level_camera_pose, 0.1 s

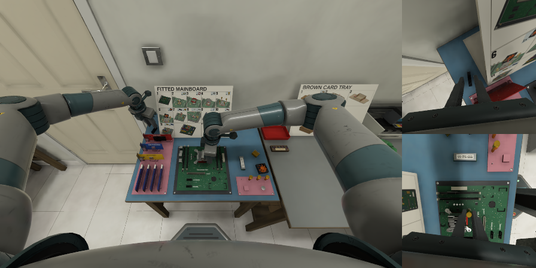R 45 650 347, 0 100 0, -15 0 -99, 17. L -294 666 584, 7 98 20, 94 0 -35, 29. Base. Head 0 52. Camera 722, 0 79 61, 100 0 0
R511663337500600500485500401017 L427666396507598520594500465029 B500500500 E500500

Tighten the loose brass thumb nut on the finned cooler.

R511662337500600500428500431011
